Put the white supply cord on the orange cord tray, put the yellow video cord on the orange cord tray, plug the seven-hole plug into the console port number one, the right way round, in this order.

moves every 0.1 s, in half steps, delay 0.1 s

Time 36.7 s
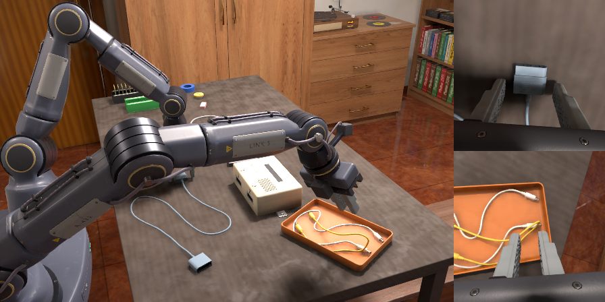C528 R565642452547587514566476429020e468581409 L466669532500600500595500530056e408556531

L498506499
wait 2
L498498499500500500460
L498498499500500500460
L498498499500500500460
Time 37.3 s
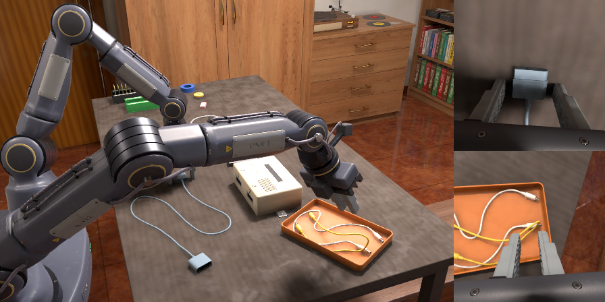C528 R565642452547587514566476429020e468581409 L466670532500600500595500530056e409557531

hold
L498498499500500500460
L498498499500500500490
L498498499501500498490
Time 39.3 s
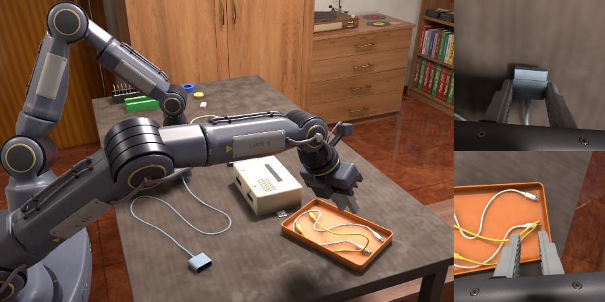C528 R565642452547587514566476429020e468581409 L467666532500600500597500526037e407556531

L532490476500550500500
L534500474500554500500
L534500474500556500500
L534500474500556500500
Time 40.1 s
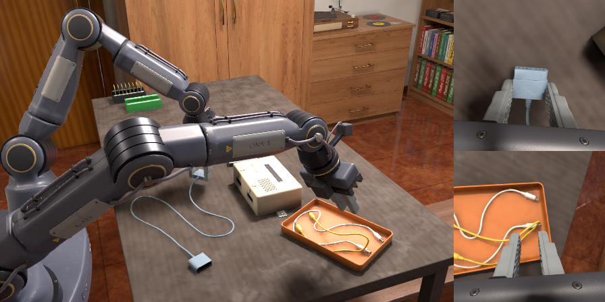C528 R565642452547587514566476429020e468581409 L481663521499600500586501450037e417560531

L534502474500556500500e533524507
L534500474500556500500
L536500477498554499500
L536502481500546500500
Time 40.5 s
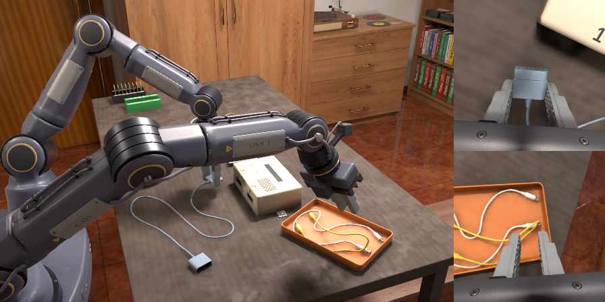C528 R565642452547587514566476429020e468581409 L489663516500600500557500418037e423565532

L535504487501534498500
L528504495501520498500
L516502502
L506500502
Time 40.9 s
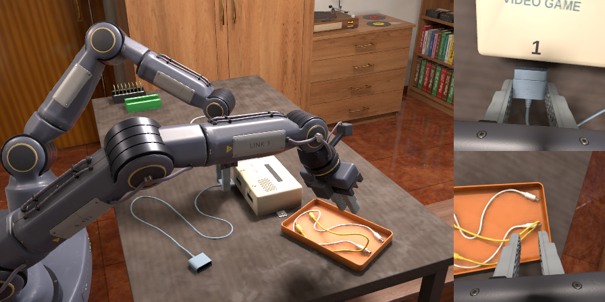C528 R565642452547587514566476429020e467581409 L498664513500600500533500406037e430570531

hold
hold
L499500502
L503498503
L507498504
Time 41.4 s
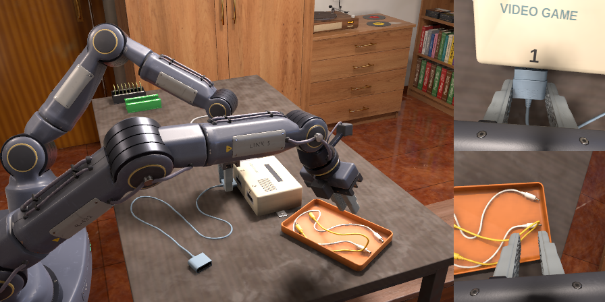C528 R565642452547587514566476429020e467581409 L498664514500600500533500406037e430570531

L512498503
L512500503
L511500505
L511498505
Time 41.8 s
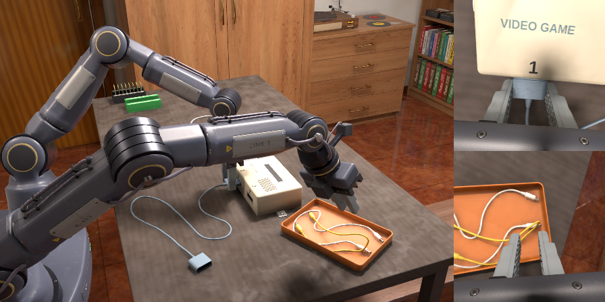C528 R565642452547587514566476429020e467581409 L501664514500600500533500406037e432572531

L517500507501500496500
L521500508
L522500510
L522500510502500494500
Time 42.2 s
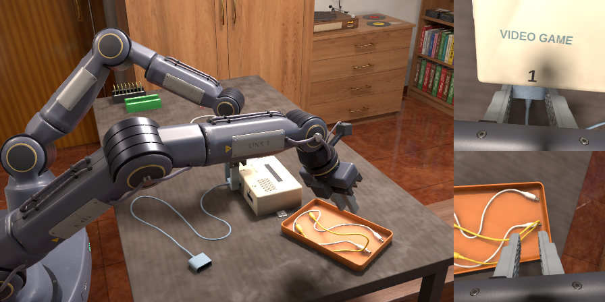C528 R565642452547587514566476429020e468581409 L503664515499600500533500406037e433573531

L519500507
hold
R499500502
L515498506
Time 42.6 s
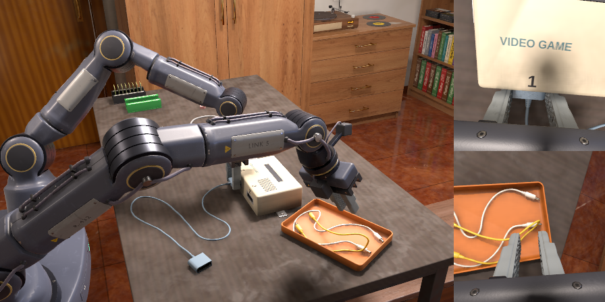C528 R565642452547587514566476429020e468582409 L503664515499600500533500405037e434574531

L511498505
L505498504502500494500
L499498502501500496500
L496498499
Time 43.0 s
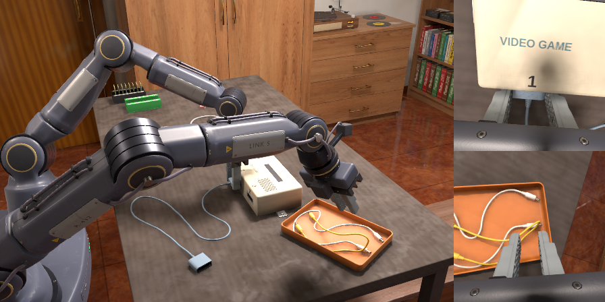C528 R565642452547587514566476428020e468581409 L503664515499600500533500406037e434574531

L494498498501500498500
R496498499
hold
hold
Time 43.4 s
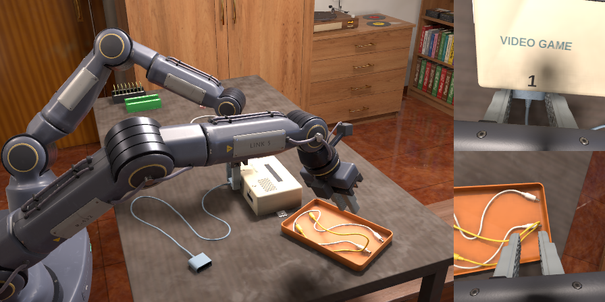C528 R565642452547587514566476429020e468581409 L503664515500600500533500406037e433573531

L496498499
L498498499500500500521
hold
R498498499 L498500501
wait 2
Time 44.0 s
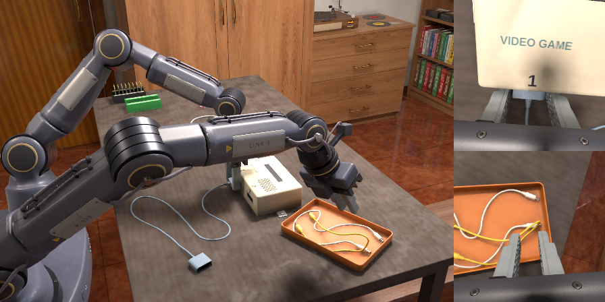C528 R565642452547587514566476429020e467581409 L503665516500600500533500406048e433573531

hold
L498496499
L495482496
L491466495
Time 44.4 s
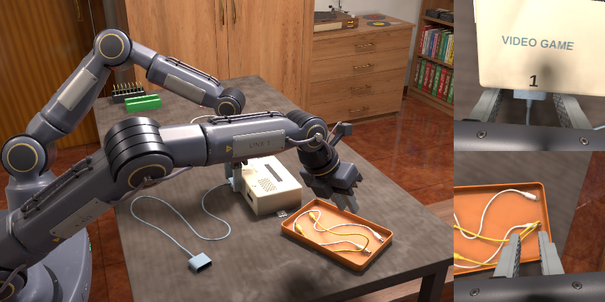C528 R565642452547587514566476429020e467581409 L503664516500600500533500406058e433573531

L483442495
L477418494
L474410491
L475414491
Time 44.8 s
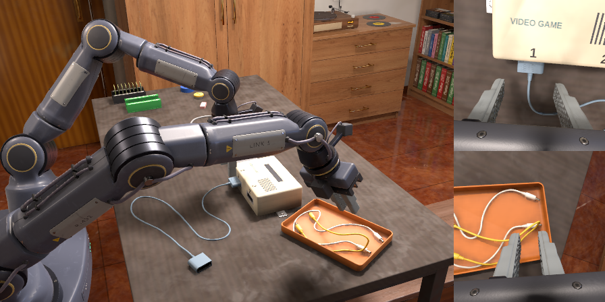C528 R565642452547587514566476429020e467581409 L500650514500600500533500406058e427568531

L481432493
L489456495
L494478498
hold
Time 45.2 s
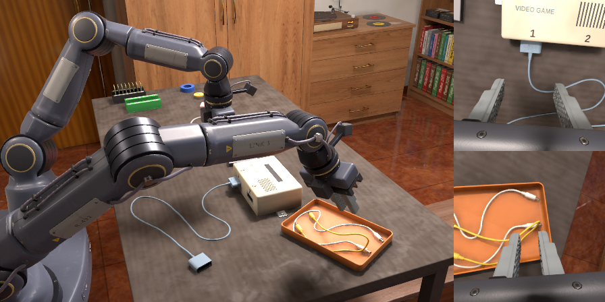C528 R565642452547587514566476429020e468581409 L496637513500600500533500406058e421563529

hold
hold
hold
hold
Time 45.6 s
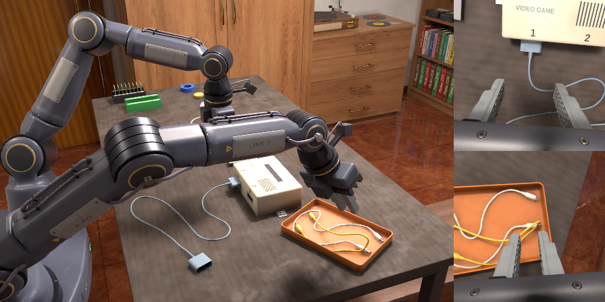C528 R565642452547587514566476429020e467581409 L496637513500600500533500406058e421562529

hold
hold
hold
hold
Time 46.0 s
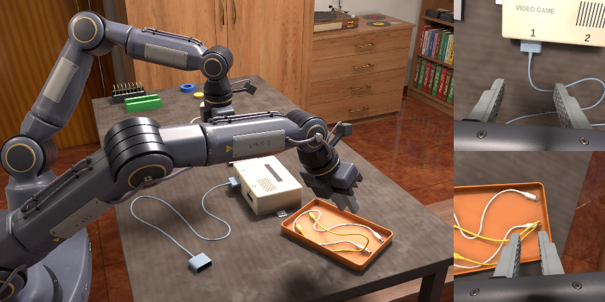C528 R565642452547587514566476429020e467581409 L496637513500600500533500406058e421562529

done
